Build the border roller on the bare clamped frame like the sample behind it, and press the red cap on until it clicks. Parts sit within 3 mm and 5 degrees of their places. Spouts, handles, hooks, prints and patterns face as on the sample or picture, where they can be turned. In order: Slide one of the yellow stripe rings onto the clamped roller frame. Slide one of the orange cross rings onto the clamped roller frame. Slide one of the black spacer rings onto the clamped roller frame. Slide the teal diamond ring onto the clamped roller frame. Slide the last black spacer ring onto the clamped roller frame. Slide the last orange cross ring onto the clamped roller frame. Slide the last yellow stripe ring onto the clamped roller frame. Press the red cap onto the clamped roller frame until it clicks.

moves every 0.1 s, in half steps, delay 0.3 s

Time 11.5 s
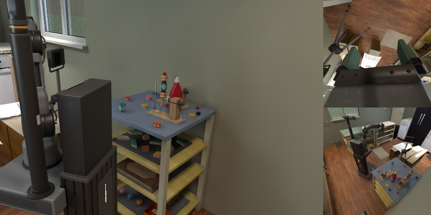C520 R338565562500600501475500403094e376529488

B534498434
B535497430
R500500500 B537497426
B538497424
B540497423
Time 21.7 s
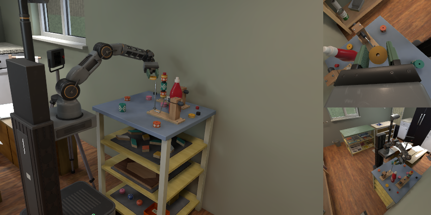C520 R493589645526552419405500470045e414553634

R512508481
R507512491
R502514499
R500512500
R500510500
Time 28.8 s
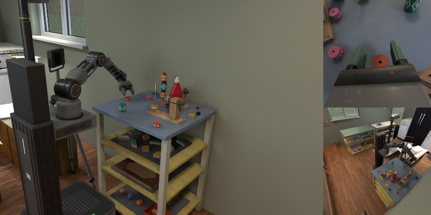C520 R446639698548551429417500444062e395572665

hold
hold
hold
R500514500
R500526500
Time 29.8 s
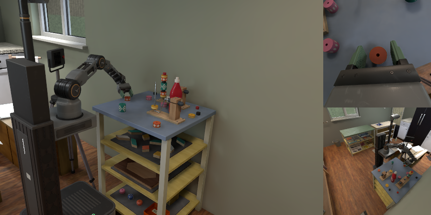C520 R444645700548551429417500444062e394576667

R499500498500498500474
hold
R500500500
hold
hold
hold
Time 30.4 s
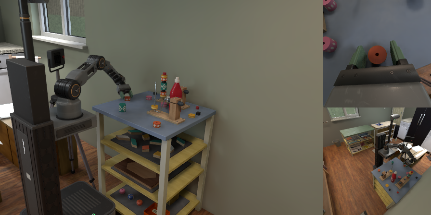C520 R444646700549551429418500443057e394577667

R502496499
R502478499
R506454494
R521434476
R537424457
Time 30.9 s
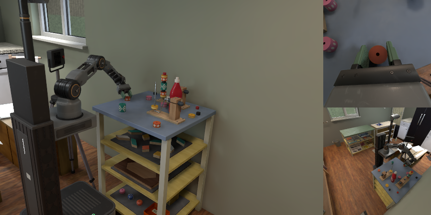C520 R444646700549551429418500443045e394577667

R550422443
R556428437498502501500
R559432435498506501500
R558434433500510500500
R557434432500514500500
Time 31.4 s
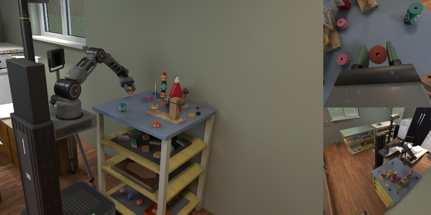C520 R452628690549552430418500443045e396564659

R557434432500518500500
R558434433500518500500
R558436433499518498500
R558436433
R560438432500504500500
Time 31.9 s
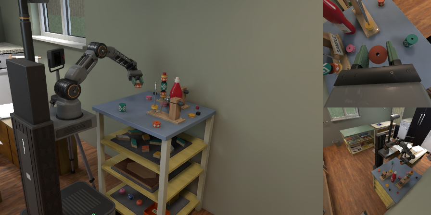C520 R468610672540552424412500453045e402554647

R559440435
R556446437
R551456445
R545464450
R539474456
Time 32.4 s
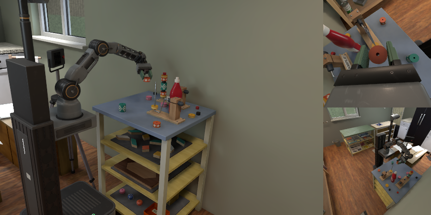C520 R483594654535552422409500460045e407549637

R533482462
R528492469
R524500474
R518506480
R512510486
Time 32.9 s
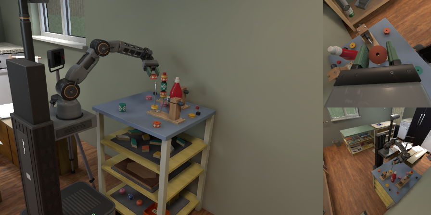C520 R494586642535552422409500459045e410547631

R505512492
R502514499
R500512500
R500508500
R500504500
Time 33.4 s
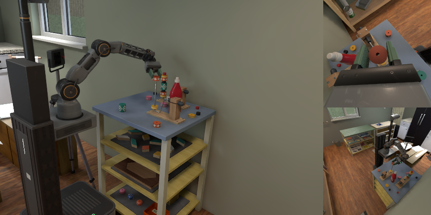C520 R498588638535552422409500459045e412548629

hold
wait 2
R500502500
R501504502
R501508502
R501510502
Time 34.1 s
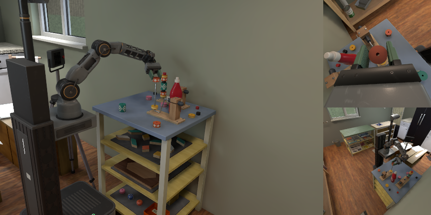C520 R498590638535552422409500459045e412548629

R500512500
R500512500
R500512500
R500512500
R498510501
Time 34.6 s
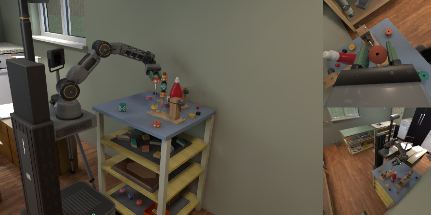C520 R498592638535552422409500459045e413549630

R500510500
R500508500
hold
hold
R500500500
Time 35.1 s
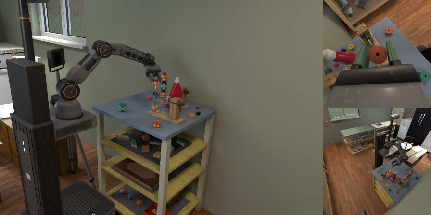C520 R498595639535552422409500459045e413550630

hold
R500508500
R500522500
R500540500
R500552500
R500560500
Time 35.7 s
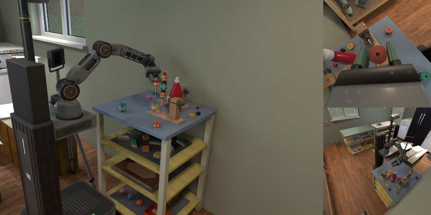C520 R498597638535552422409500459045e413550630

R500562500
R500562500
R500560500
R500560500
R500562500
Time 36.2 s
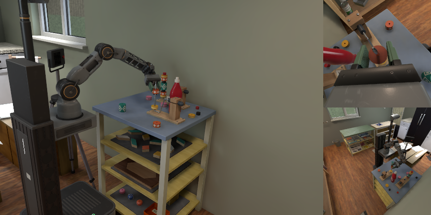C520 R498612639535552422409500459045e416553632

R499558498
R500550500
R500540500
R500528500
R500516500
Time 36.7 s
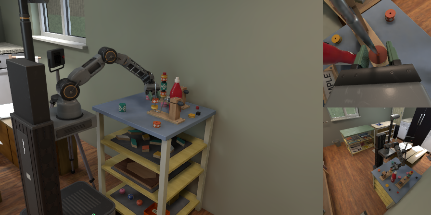C520 R498627638535552422409500459045e420559635

hold
hold
R500500500
hold
R500500500500500500510
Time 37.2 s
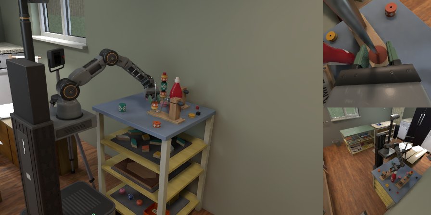C520 R498633638535552422409500459045e422562636

R500500500500500500508
hold
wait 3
R496492509
R487480526
R480468549500494500500
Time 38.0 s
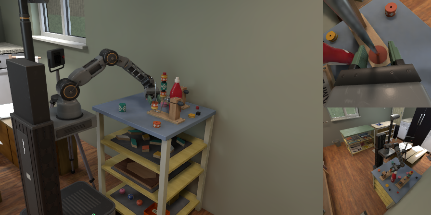C520 R498633639535552422409500459053e422562636

R479460570500486500500
R482462580500476500500
R487472577500468500500
R493482571500464500500
R497486569500462500500
